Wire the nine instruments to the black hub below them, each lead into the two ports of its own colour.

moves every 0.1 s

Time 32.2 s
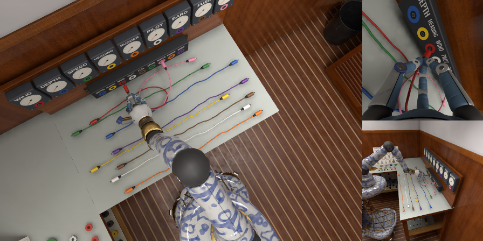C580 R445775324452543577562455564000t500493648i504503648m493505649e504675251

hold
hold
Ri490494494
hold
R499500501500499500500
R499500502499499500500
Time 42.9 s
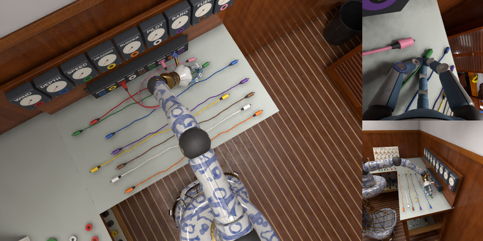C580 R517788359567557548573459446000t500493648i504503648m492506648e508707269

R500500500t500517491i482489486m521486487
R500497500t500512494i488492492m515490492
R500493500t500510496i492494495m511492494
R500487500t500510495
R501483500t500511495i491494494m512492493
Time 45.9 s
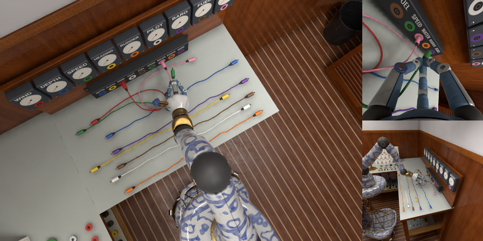C580 R488766336481541589580454538000t500493648i504503647m493505648e515665248

R472520501499481500500
R475522506499481500500
R480519511499481500500i485490489
R486514513499484500500
R492507511499488500500
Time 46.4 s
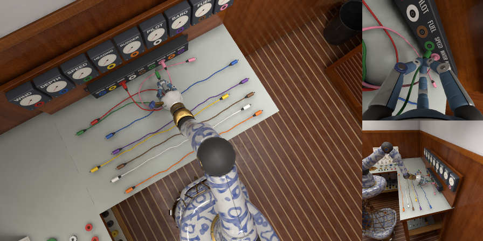C580 R476775339456542579565455561000t500493648i504503647m493505649e519673258

R496503508499492500500
R499501505t500514493i487491491m516489490
Rt500510495i491494494m512492493
Rt500509495i493494495m511493494
hold
hold
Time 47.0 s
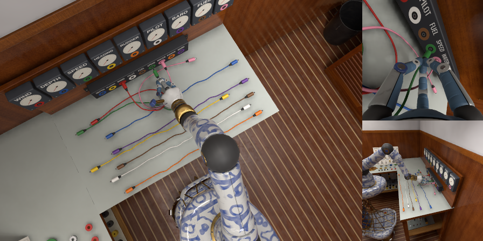C580 R476775341452543576562455564000t500493649i504503647m493505649e522675260

R500500502500499500500
R500500503500498500500m511493494
R500500504500498500500
R499501503501498500500
R499501503
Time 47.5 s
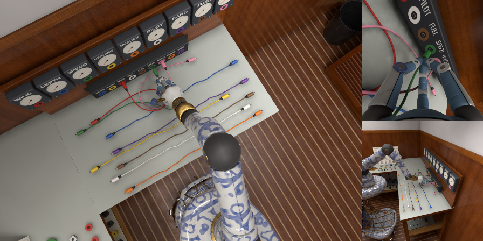C580 R475775342449542575560454566000t500493649i504503647m493505649e523676261

R499500503
R498499503
R498499503
R498500503
R498500503
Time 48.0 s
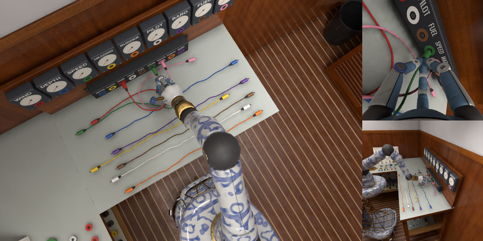C580 R475775344449542575560454566000t500493648i504503647m493505649e523677262

hold
Rt500511495i491494495m512492493
Rt500512494i490493493m514491492
Rt500513493i488493492m515491491
R499500502501500501500t500518490i483489487m521487486
R499501502505501503500t500529480i469482471m534480469
R499502502511503506500t500540465i459476448m544474446
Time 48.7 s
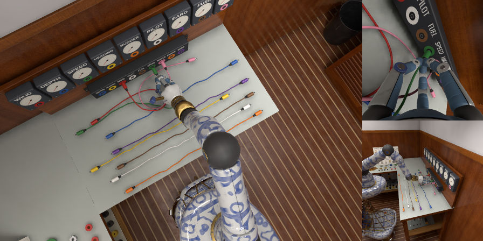C580 R474775344449539577561454564000t500493648i503503647m493505648e523678262

R498503502514504507500t500542461i458475443m546473440
R497503502515504508500t500539466i460476450m544474447
R497502503515504508500t500536471i462477456m541476454
R497503504514504507500t500537470i461476455m542476453
R496502506510502505500t500537469i461476453m542475451
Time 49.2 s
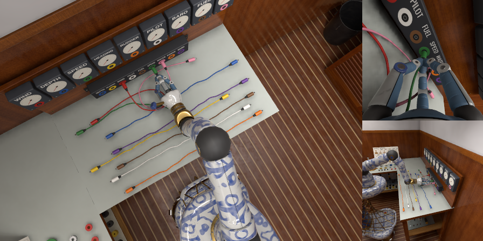C580 R474776344452514586571449548000t500494648i503503647m494504648e519690268

R496501507t500538468i461476452m543475450
R495499509t500538467i460476451m543475449
R494500510t500539467i460475450m543475448
R494500510t500539466i459475449m544474446
R494499510t500540465i459475447m544474445
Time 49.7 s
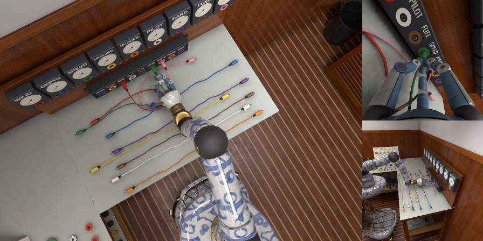C580 R474777346452509587572448546000t500494647i503503646m494504648e518693269

Rt500540464i459475446m545474444
Rt500541463i458474444m545474442
hold
hold
R496499507e496501499
R498499504
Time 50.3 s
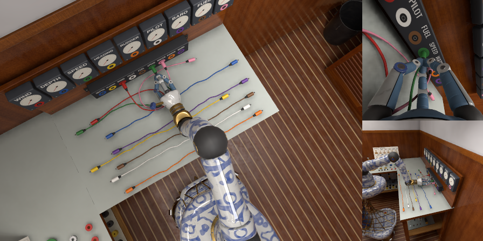C580 R474777346452509587572448546000t500494647i503503646m494504648e518693269

R500499501
R501499499
R502499499t500531475i466479462m537478460
R502499499t500510491i488492488m515491486
Rt500492498i508503499m495503498
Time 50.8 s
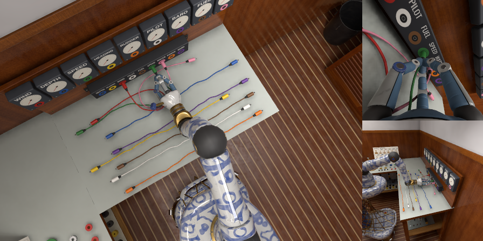C580 R474776345452509587572448546000t500492647i504502645m493503647e518693269

Rt500490499i511506500m492505499
Rt500490500i512507502m492506500
Rt500495501i507504502m493505500
Rt500499500i502501501
Rt500501501
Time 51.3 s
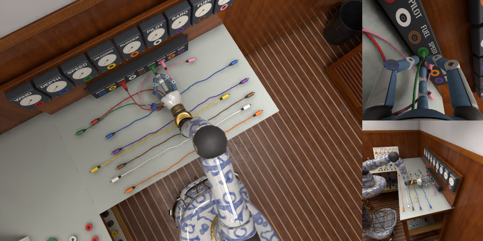C580 R474776345452509587572448545019t500483646i514508646m484510646e518693269

R501497497
R503494495
R507490491500501500500t500501500m500499501
R512486489499503500500m501499501
R519484491498506499500m502498500
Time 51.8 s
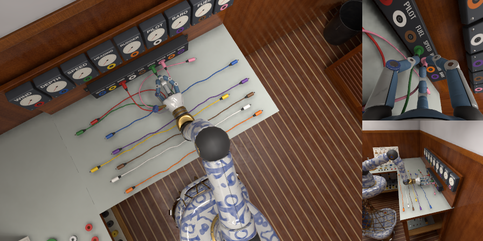C580 R478772341454510588574448544018t500484647i514508646m484509647e519688267

R525483496497509499500m503498500
R531485503496513499500
R534488507495516498500
R535490510495518498500
R534492511494519499500
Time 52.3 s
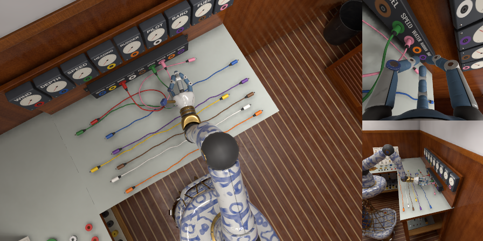C580 R495766344478518596581449528015t500484647i514508646m486508647e522677262

R532496511494519499500
R530500510494519499500
R527504509494519500500
R526507509494520501500
R525509509494520501500
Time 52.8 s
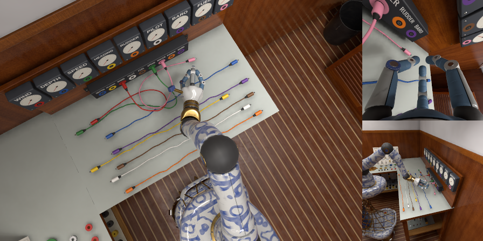C580 R511767349510529595587451505015t500484647i514508646m486508647e521674259

R524511509493519501500
R522510508493519501500
R521510507494519501500
R520510507494519502500
R519509508495518503500
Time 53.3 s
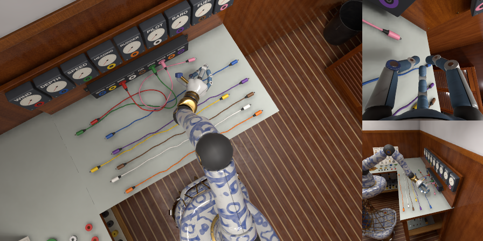C580 R523773352540540583586453481015t500484647i514508646m486508647e519678261

R519509508495518503500
R519508507495519503500
R519509507495519504500
R518508507495518505500
R518508507496518505500
